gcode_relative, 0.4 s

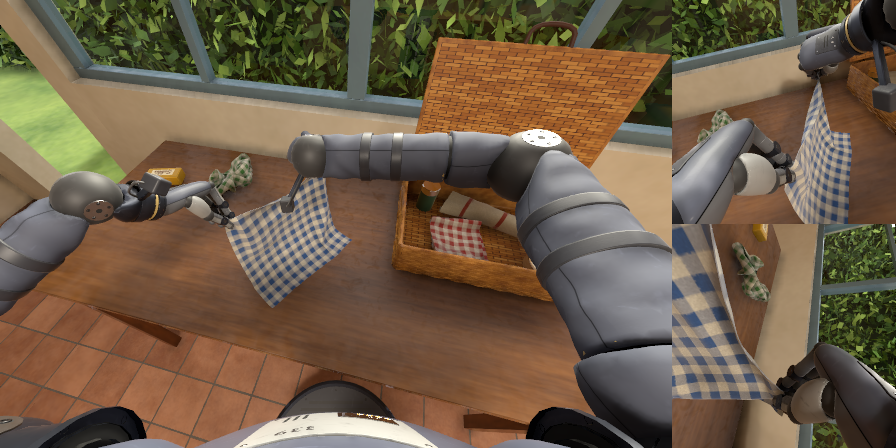R 641 49 242, 53 -41 -74, 63 77 3, 0, tips 15 41 124, 21 51 126, 4 49 126, -12 47 122, -28 49 109. L 462 226 241, -5 -45 -89, -99 14 -1, 0, tips 15 -42 125, 21 -52 126, 3 -48 126, -13 -47 122, -28 -49 109. Base. Head 0 52. Camera 125 1 663, 62 0 -79, 0 -100 0

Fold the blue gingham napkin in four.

T1 G91 G1 X-14.6 Y-14.6 Z17.0 A-2.4 B-1.6 C-0.1 S0.0
T2 G91 G1 X-14.6 Y-14.5 Z17.3 A-0.8 B0.8 C-0.3 S0.0
